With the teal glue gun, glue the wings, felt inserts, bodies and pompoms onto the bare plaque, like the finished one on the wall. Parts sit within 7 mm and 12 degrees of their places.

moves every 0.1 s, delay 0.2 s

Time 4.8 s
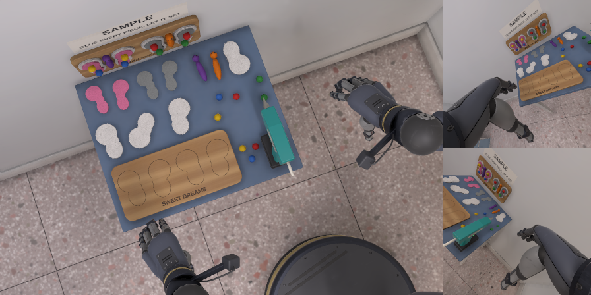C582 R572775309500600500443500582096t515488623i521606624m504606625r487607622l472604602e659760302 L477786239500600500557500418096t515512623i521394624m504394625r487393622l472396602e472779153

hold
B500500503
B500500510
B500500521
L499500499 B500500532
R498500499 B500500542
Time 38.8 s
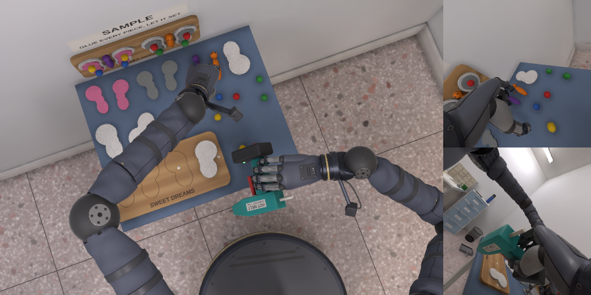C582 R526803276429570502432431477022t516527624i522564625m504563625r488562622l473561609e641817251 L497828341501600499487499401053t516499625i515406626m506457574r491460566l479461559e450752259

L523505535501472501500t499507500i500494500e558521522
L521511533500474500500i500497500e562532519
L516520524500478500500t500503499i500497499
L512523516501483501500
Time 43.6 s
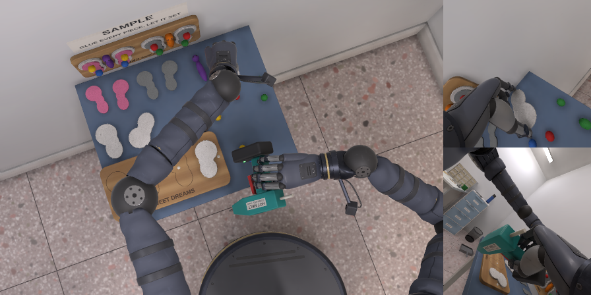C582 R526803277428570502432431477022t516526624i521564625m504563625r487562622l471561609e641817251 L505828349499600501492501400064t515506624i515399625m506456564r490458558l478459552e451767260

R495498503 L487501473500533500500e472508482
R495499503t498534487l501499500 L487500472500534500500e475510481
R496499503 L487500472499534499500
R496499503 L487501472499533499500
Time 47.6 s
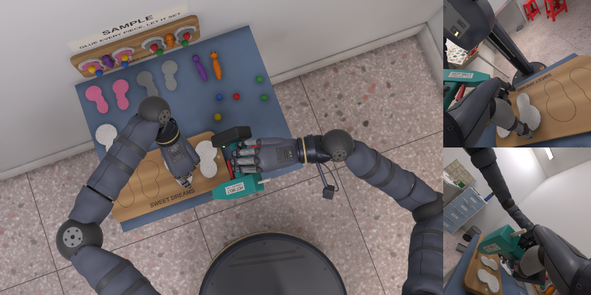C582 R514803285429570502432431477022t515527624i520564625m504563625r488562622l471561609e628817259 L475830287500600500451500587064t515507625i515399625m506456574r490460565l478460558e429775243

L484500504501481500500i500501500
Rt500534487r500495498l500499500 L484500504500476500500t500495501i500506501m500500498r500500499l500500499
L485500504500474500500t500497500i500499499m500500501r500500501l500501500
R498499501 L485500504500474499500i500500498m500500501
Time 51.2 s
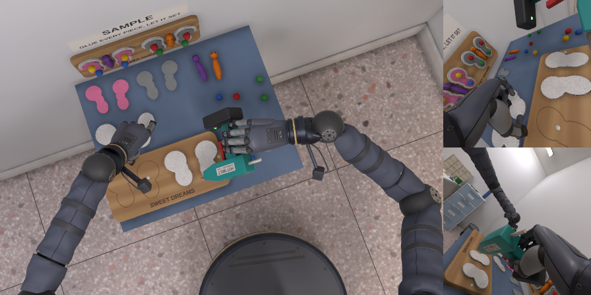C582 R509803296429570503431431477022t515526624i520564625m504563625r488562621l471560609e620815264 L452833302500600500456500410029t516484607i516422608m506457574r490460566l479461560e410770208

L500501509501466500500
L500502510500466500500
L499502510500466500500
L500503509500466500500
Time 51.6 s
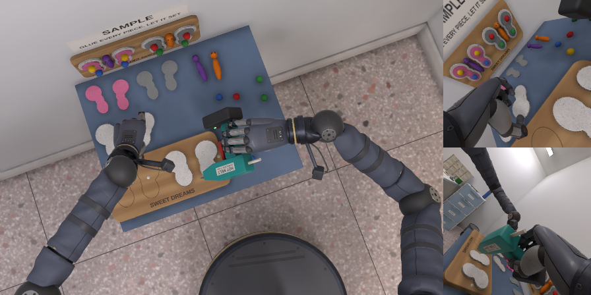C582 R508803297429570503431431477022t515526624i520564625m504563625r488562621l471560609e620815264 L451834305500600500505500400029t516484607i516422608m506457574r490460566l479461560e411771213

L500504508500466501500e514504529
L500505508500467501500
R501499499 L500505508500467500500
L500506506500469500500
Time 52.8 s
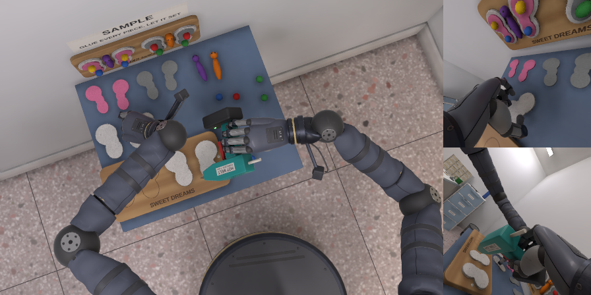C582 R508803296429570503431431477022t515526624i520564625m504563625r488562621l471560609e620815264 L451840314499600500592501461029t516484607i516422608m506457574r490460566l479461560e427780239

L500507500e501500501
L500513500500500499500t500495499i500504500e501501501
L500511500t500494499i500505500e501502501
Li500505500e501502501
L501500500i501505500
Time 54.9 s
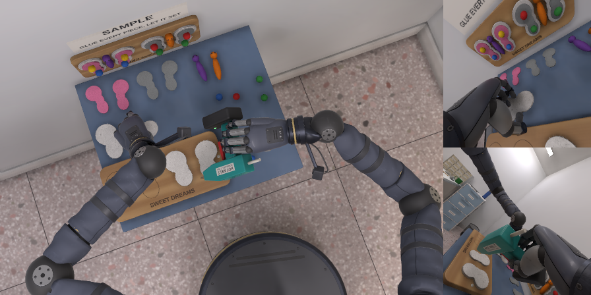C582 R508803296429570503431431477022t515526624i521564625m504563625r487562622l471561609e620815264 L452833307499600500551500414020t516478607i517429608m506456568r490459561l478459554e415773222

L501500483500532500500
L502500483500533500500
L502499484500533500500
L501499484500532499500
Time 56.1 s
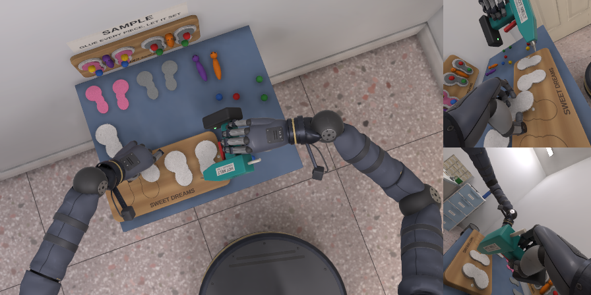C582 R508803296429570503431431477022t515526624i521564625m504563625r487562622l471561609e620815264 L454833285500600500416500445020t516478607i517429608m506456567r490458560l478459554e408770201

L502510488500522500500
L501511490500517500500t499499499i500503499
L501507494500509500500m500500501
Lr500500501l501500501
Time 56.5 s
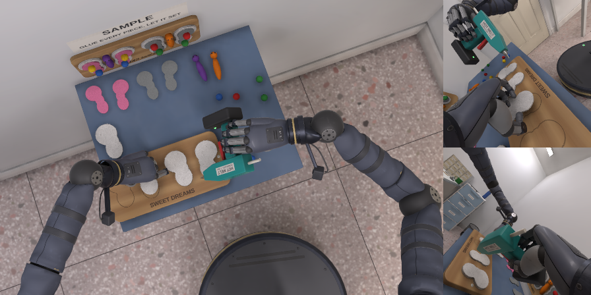C582 R508803296429570503431431477022t515526624i521564625m504563625r487562622l471561609e620815264 L455837279500600500402500480021t516478607i517429607m506456566r490458559l478459553e409772205

L500500499500500500500t500499499m500501502
hold
hold
L500501500500496500500
L500503500500492500500
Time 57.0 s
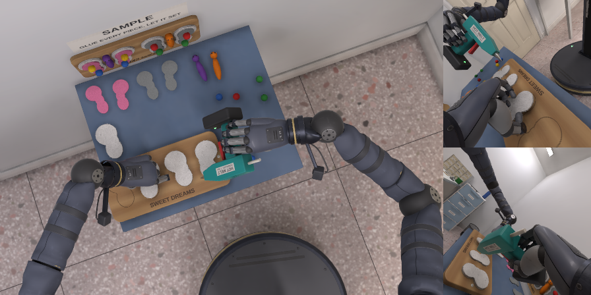C582 R509803296429570503431431477022t515526624i521564625m504563625r487562622l471561609e620815264 L455838278500600500401500485020t516478606i517429607m506456568r490459560l479459554e409772205

L500505499500494500500
L500506499i500502500
L500505499t500499500i500501500
L501503500t500501500i500499500
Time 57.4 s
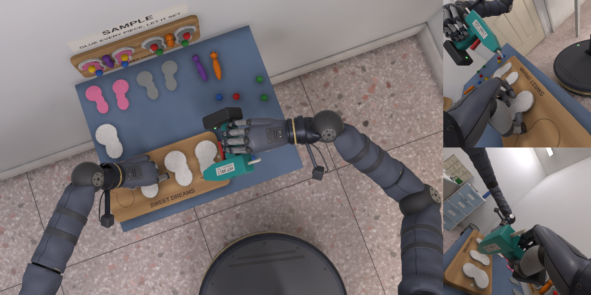C582 R508803296429570503431431477022t515526624i521564625m504563625r487562622l471561609e620815264 L455840278500600500403500477020t516478606i517429607m506456568r490459560l479459554e408772204

L501501500t500503500i500498500
Lt499504500i500496500
Lt499504500i499495500m500500502r500500502l500500502
Lt500502501m500500504r500502503
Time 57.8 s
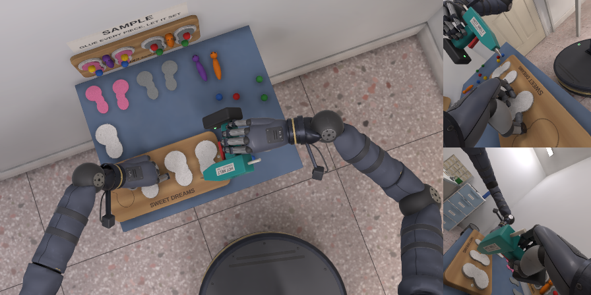C582 R508803296429570503431431477022t515526624i521564625m504563625r487562622l471561609e620815264 L455841278500600500403500477023t516480606i517428608m506456568r490459560l479459554e409772204

R498499499 L500498499t501501500m500500505r500502503
R484500498 L500492499r500501503l500500502
R468501497 L499486500500499500500t500501500i500498500m500500502
R458501496 L492487503500498500500m500500501r500500502l500500502
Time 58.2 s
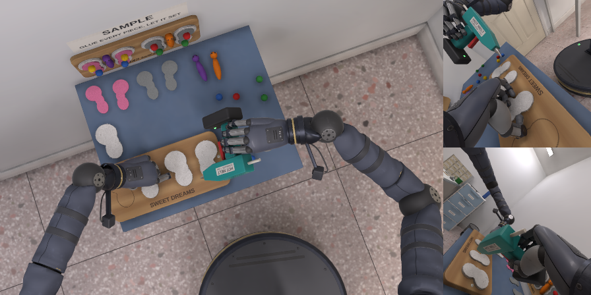C582 R508803296429570503431431477022t515526624i521564625m504563625r487562622l471561609e620815264 L455841278500600500403500477027t516483607i516424608m506457572r490460563l479460556e409772204

R456502496 L484491506500498500500i500499500m500500501r500500502
R456502496e466496506 L481495508500497500500l500501501
R456502496e465495505 L481497508500497500500l500501501
R456502495e464495502 L481498507500497500500
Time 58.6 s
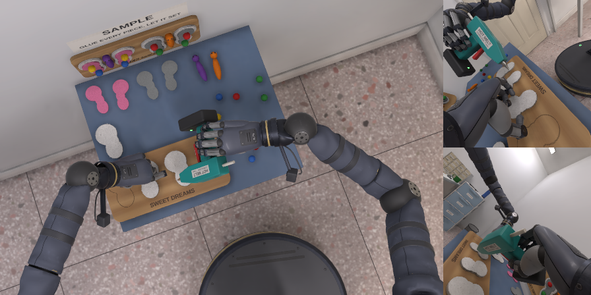C582 R489805295429570503431431477022t515526624i521564625m504563625r487562622l471561609e603814268 L450836280500600500403500475029t516484607i516422608m506457574r490460566l478460558e408771203

R456504495501501501500e463496499 L480499507500497500500
R458508495t499534487m501492497r501495498l501499500e466493500 L480500508500497501500
R460514494e472488503 L481500508500497501500
R467516495e478488503 L482499508500497500500
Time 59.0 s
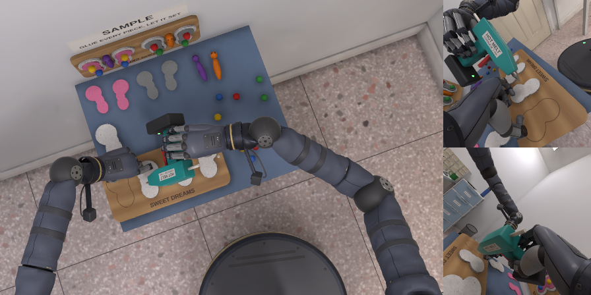C582 R469807293429570503431431477022t515526624i521564625m504563625r487562622l471561609e587812268 L441836283500600500405500470029t516484607i516422608m506457574r490460566l478461559e408771204

R476517496e483491501 L484499507500497500500
R488510497e492495501 L495493505
R497503499e498499500 L508487503
L512488502
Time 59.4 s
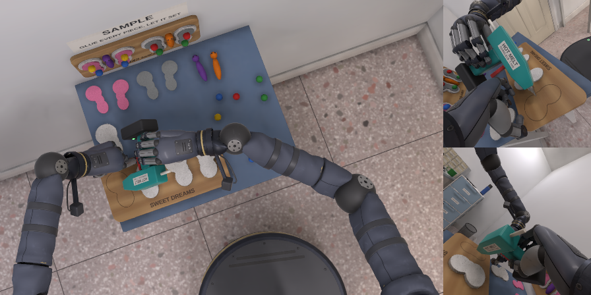C582 R456814291429570503431431477022t515526624i521564625m504563625r488562622l472561609e579808269 L434836287500600500406500466029t516484607i516422608m506457574r490460566l478461559e409771205

L509492501
hold
Li499496500
hold
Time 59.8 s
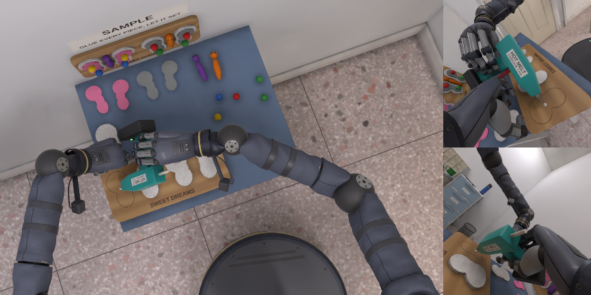C582 R456814291428570504431431477022t515526624i521564625m504563625r488562622l472561609e580807269 L437832288500600499406500465028t516484607i516425608m506457574r490460566l478461559e409771206

Li499495499
R502499498 L503497500
R511490499e514491510 L497500499i499495499
R522481499e527484516 L492503500501500500500
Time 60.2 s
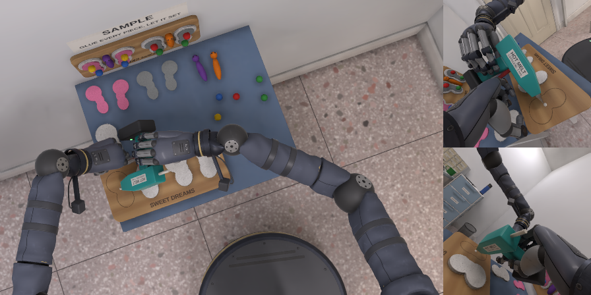C582 R456814291428570504431431477022t515526624i521564625m504563625r488562622l472561609e580807269 L437832288500600499406500465028t516484607i516424607m506457574r490460566l478461559e409771206

R529478496e535485515 L491502511501496500500
R532479491500501501500e537487512 L492502523500492500500i500502500e505500517
R532484485 L494504529500491500500i500503501
R529488483 L494507529500491501500
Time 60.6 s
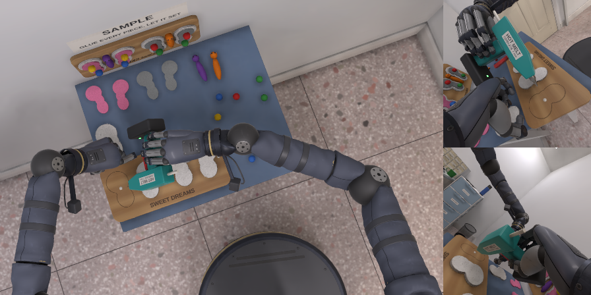C582 R466807290429570504431431477022t515526624i521564625m504563625r488562622l472561609e594801275 L433833291501600500408501462031t516484607i516419607m506457574r490460566l478461559e410771209

R518493488500500500500 L495514525500491501500
Rt500534487i500485495r500496499l499499499 L495518520500492500500
R500499499 L497513511501495500500
L499504503
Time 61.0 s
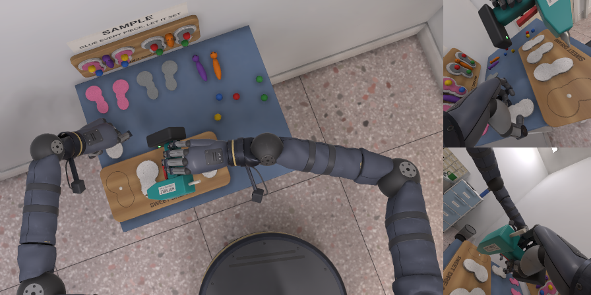C582 R476803285428570505431431478022t515526624i521564625m504563625r488562622l472561609e603798277 L431838303500600499414500450029t516484607i516422608m506457574r490460566l478461559e413774218

hold
Rl501498500
hold
hold
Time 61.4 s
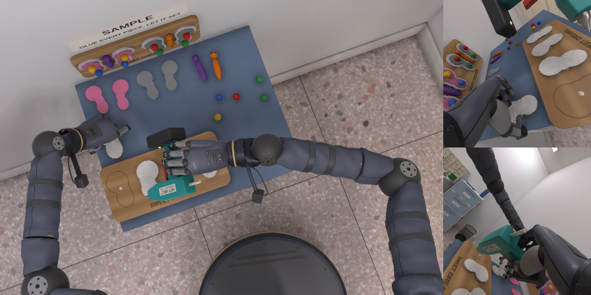C582 R475803284428570505431431478022t515526624i522564625m505563625r488562622l471561609e603798277 L430840304500600500415500447029t516484607i516422608m506457574r490460566l478461559e413775218

hold
R501499500
hold
hold
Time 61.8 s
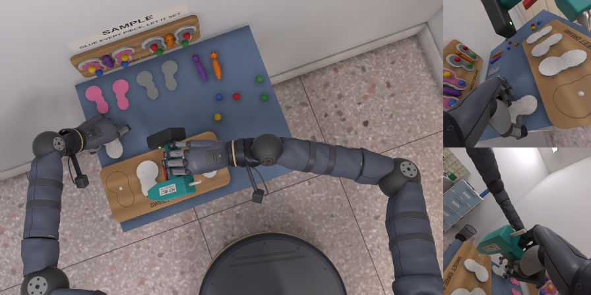C582 R475803285428570505431431478022t515526624i522564625m505563625r488562622l472560609e603798277 L430840304500600500415500447029t516484607i516422608m506457574r490460566l478461559e413775218

R500498500
hold
L500503500
L500511500499499500500
L501512500t501495500i501504500
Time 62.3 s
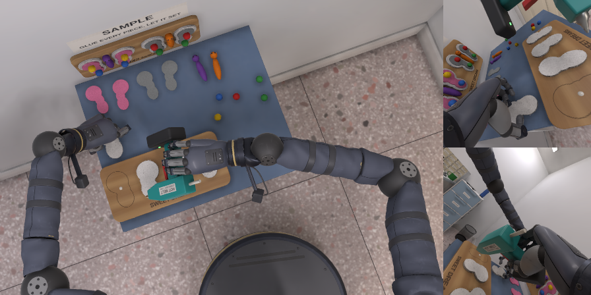C582 R475803285428570505431431478022t515526624i522564625m505563625r488562622l472560609e603799277 L430841304500600500415500447029t516484607i516422608m506457574r490460566l478461559e413775218

L500507500
L500502500i501505500
Lt500497500i500505500
Li500505500
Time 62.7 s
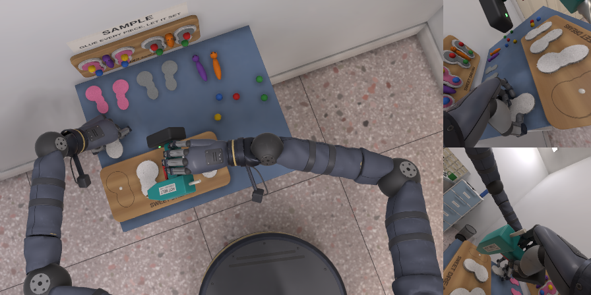C582 R475803285428570505431431478022t515526624i522564625m505563625r488562622l472560609e603799277 L430844305500600499415500447023t516480607i517426608m506457574r490460566l478461559e414776219

Li500505500
Lt500501499i500502499
L500496499t500498498i501503498m500500497r500499498l501500498
L500488499r500500497
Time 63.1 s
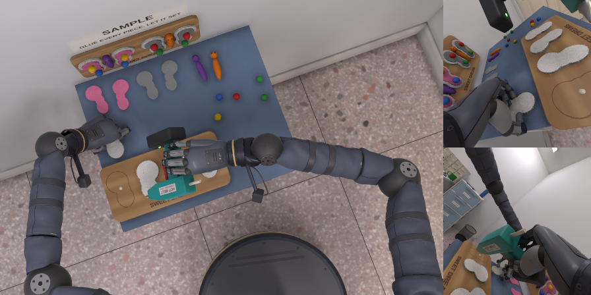C582 R475803285428570505431431478022t515526624i522564625m505563625r488562622l472560609e603799277 L430844305500600499415500447021t516479607i517430608m506457574r490460566l478461559e414776219

L502479494t501495499i501504499m500500497l501500497
L504471485500502501500t500496499m500500497r500500497
L507474473500503500500m500500497r500500497l500500498e489485473
L511485460500503500500i500505498m500500497l500500498e488488463
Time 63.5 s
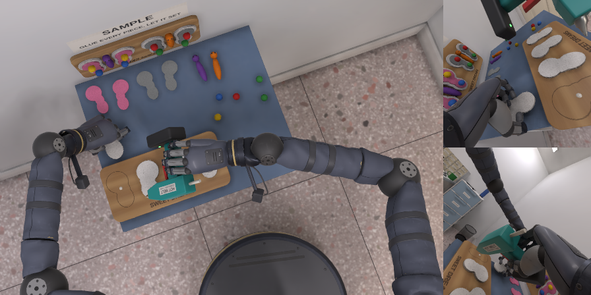C582 R475803285428570505431431478022t515526624i522564625m505563625r488562622l472560609e603799277 L431836302500600499415499447020t517478607i517429608m506457570r491460563l479461556e412773215

L513496452500502500500m500500497r500500497l500500498e489493457
L513503449500502500500e491493455
L511509456500503499500m500500497l500499498
L509515468500503499500t499497499m500499498r499499498
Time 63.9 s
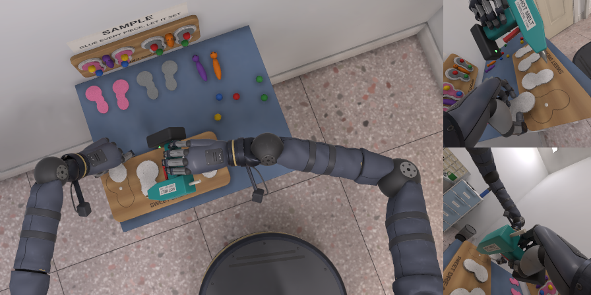C582 R475803285428570505431431478022t515526624i522564625m505563625r488562622l472560609e603799277 L436833282499600500413499451020t517478607i517429608m506456567r491460560l479460554e407769197

L506515481
L502508492499501500500
Lr500498499l500499499
Rt501534487r501495498l502498499
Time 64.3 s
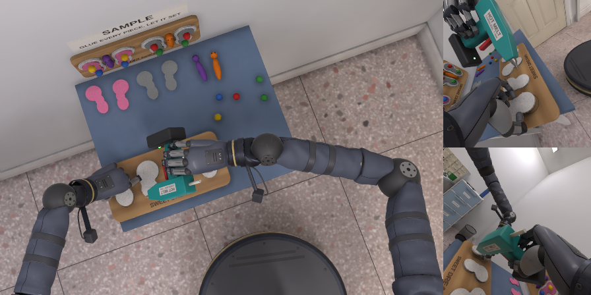C582 R475803285428570505431431478022t515526624i522564625m505563625r488562622l472560609e603799277 L438838273500600500412500453021t517478607i517429608m506456565r490459558l479459553e407768190

hold
hold
L501504500500502499500
L501509500501503499500t500498499i501504499
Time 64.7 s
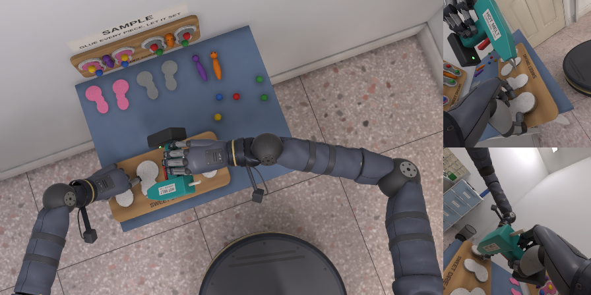C582 R475803285428570505431431478022t516526625i522564625m505563625r488562622l473560608e603799277 L438838273500600499412499453021t517478607i517429608m506456565r490458557l478459552e407768190

L501508500t500499500i500501500
Lt500501500i500499500
L500501499t499502500i499498500
Lt498504500i499496500
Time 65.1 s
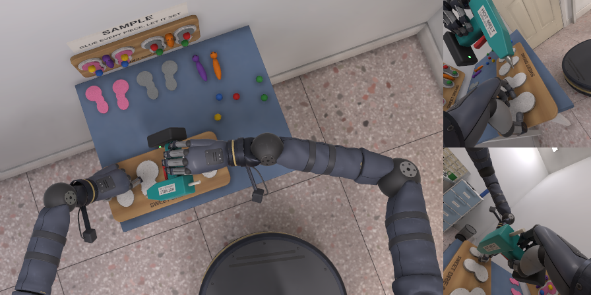C582 R475803285428570505431431478022t516526625i522564625m505563625r488561621l473560608e603799277 L439841273501600500410501456021t517479607i517429608m506456565r490458557l478459552e407769191

L500500500t499505500i499495500
Lt500503500m500501502r500500502l500501502
Lm500501505r500500503l500502504
Lm500501507r500501504l500501503
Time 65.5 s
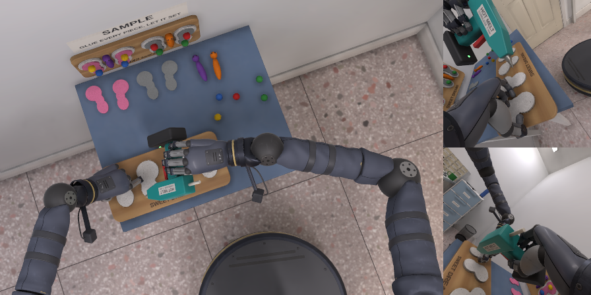C582 R475803285428570505431431478022t516526625i522564625m505563625r488561621l473560608e603799277 L438842273501600500410501456028t516483607i516424608m506456565r490458558l478459552e407769191

L501499499m500500506r500500504l500500503
Lm500500504r500500502l500500503
Rt499534487r500496499l500499500 Lm500500503r500500502l500500502
L501499500r500500502l500500502
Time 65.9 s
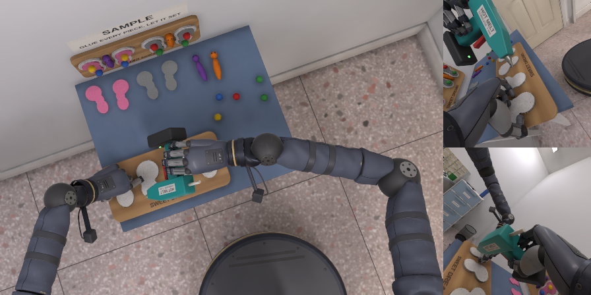C582 R475803285428570505431431478022t516526625i522564625m505563625r488561621l473560608e603799277 L439841273501600500410501456028t516483607i516423608m506457572r490458562l478460556e407769191

Ll501500501
Lr500500502l501500501
R496500503 L500495500r500501501
R487501509 L500488499l500501501
R480503513501499500500 L498484506500502500500t501494500i501505500r500501501
